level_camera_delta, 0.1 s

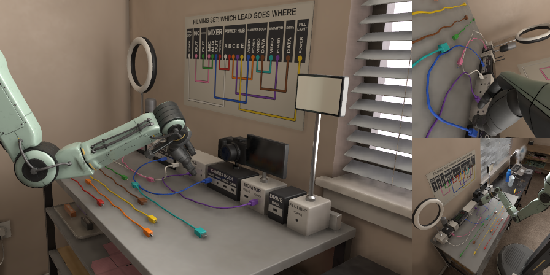R -41 347 1103, 49 83 28, -37 -10 93, 6, tips 19 38 149, 21 74 150, 8 53 87, -13 48 79. Base. Camera 1217, 1 22 98, 100 -3 0

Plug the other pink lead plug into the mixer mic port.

R482499509500517500501t500500500i500500500m500500501r500500500 B500500500
